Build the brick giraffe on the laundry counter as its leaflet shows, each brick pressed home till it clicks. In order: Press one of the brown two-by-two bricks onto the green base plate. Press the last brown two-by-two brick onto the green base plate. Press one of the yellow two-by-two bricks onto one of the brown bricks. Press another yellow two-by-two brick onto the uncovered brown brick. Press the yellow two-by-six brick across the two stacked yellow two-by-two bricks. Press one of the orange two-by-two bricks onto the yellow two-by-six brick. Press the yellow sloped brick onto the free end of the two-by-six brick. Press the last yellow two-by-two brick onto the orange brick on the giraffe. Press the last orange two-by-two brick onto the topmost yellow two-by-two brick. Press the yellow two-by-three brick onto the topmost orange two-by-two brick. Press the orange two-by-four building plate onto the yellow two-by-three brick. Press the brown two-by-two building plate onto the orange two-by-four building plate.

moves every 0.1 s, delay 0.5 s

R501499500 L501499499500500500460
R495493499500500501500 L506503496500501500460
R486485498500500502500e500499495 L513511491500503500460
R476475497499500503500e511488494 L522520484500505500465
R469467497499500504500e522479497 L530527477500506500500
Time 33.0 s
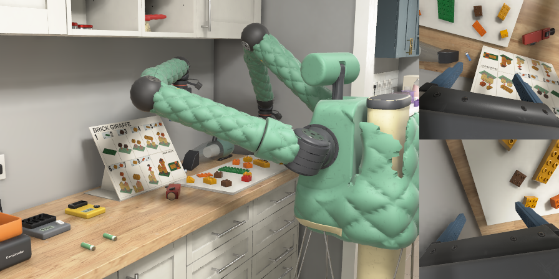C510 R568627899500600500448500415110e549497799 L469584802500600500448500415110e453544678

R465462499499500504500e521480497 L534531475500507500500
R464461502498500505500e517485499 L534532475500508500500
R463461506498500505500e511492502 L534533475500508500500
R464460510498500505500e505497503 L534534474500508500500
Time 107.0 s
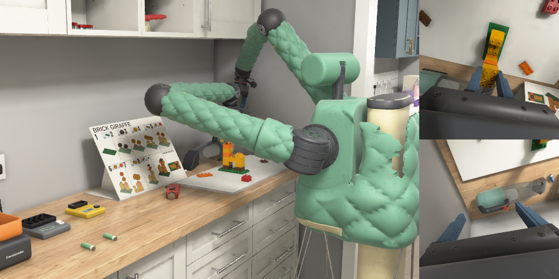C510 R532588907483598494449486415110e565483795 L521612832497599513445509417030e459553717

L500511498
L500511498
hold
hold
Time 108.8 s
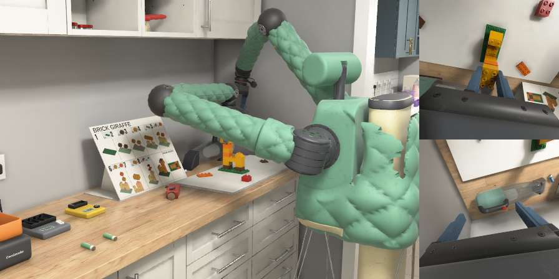C510 R532587907483598494449487415110e565483796 L521613833500600501444500417031e461555723

hold
hold
hold
hold
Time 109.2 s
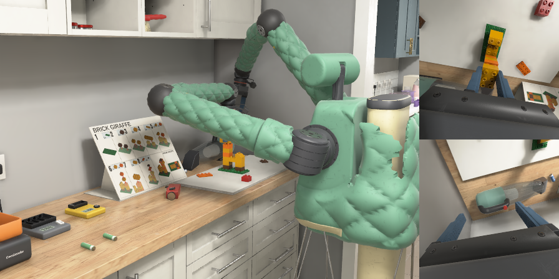C510 R532588908484598494449486415110e565484796 L520612834500600500444500417031e461554722

hold
hold
hold
hold
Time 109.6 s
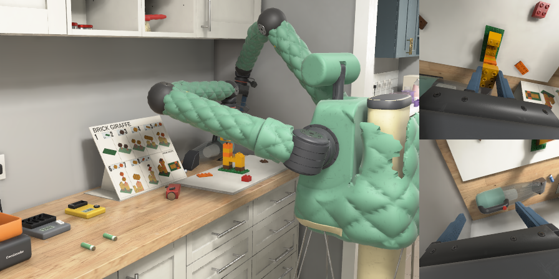C510 R533587907483598494449486415110e565483795 L521610833500600500444500417031e461552722

hold
hold
L500503498508500502500
L501506497515500503500
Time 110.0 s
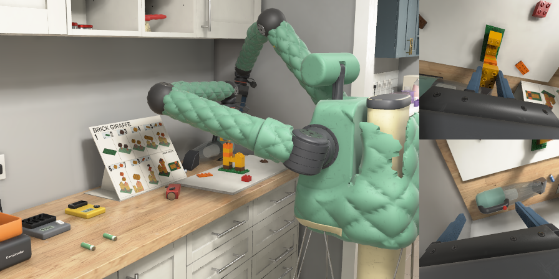C510 R532587907483598494449486415110e565483795 L521611833500600500444500417031e461552722

L501504497512500502500
L500501500
L500501502493500499500
L501502502486500497500
L501507501489500498500
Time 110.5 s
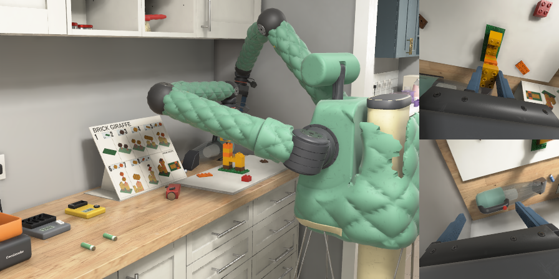C510 R532588908483598494449486415110e565483795 L521611833499600504444503417031e461553721

L501511499495500499500
L500510498
hold
hold
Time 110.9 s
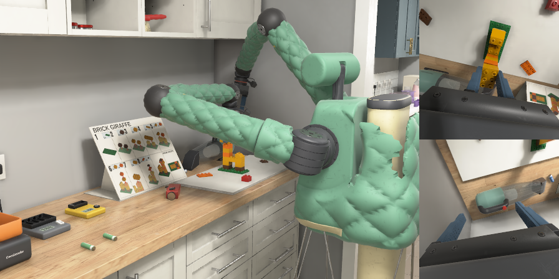C510 R532587907483598494449487415110e565483795 L520613833498599511444508417031e459554719

hold
L500504498
L500501498500500500520
L500500498
